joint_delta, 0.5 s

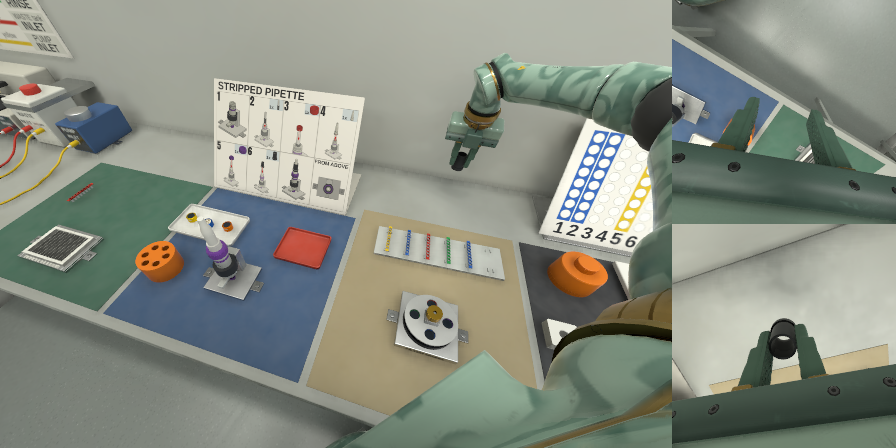R joints 109 67 -118 65 -109 82 -159, 515 -597 135, 11 -12 -99, -74 -67 0, 24. L joints 92 55 -69 99 140 -136 -111, 492 315 249, -1 0 -100, 42 91 0, 52. Torso joints 313. Base. Head -28 48. Camera 145 -37 545, 59 -31 -74, -47 -88 0

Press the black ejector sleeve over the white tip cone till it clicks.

R597502506690420610564476 L499499501499499500499500 B500500500
